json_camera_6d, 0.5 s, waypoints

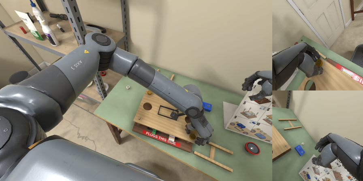R 451 8 478, 1 61 79, 8 -79 61, 30, tips 17 24 123, 26 70 124, 6 70 125, -13 40 67. L 259 207 552, 0 60 80, -67 -59 44, 32, tips 16 -23 123, 26 -73 125, 6 -70 124, -13 -40 66. Base. Camera 1493, 0 -60 -80
{"right": {"position": [0.451, 0.008, 0.478], "rotation": [-0.997, -0.059, 0.056, 0.081, -0.789, 0.609], "gripper": 0.030, "thumb": [0.017, 0.024, 0.123], "index": [0.026, 0.070, 0.124], "middle": [0.006, 0.070, 0.125], "ring": [-0.013, 0.040, 0.067]}, "left": {"position": [0.259, 0.207, 0.552], "rotation": [-0.740, 0.535, -0.408, -0.673, -0.591, 0.445], "gripper": 0.032, "thumb": [0.016, -0.023, 0.123], "index": [0.026, -0.073, 0.125], "middle": [0.006, -0.070, 0.124], "ring": [-0.013, -0.040, 0.066]}, "base": [0.000, 0.000, 0.000]}

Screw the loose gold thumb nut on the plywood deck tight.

{"right": {"position": [0.451, 0.008, 0.478], "rotation": [-0.997, -0.059, 0.055, 0.081, -0.789, 0.609], "gripper": 0.030, "thumb": [0.017, 0.024, 0.123], "index": [0.026, 0.069, 0.124], "middle": [0.006, 0.070, 0.125], "ring": [-0.013, 0.040, 0.066]}, "left": {"position": [0.259, 0.207, 0.553], "rotation": [-0.779, 0.502, -0.376, -0.627, -0.627, 0.463], "gripper": 0.000, "thumb": [0.021, -0.058, 0.111], "index": [0.024, -0.053, 0.119], "middle": [0.006, -0.053, 0.119], "ring": [-0.013, -0.040, 0.062]}, "base": [0.000, 0.000, 0.000]}
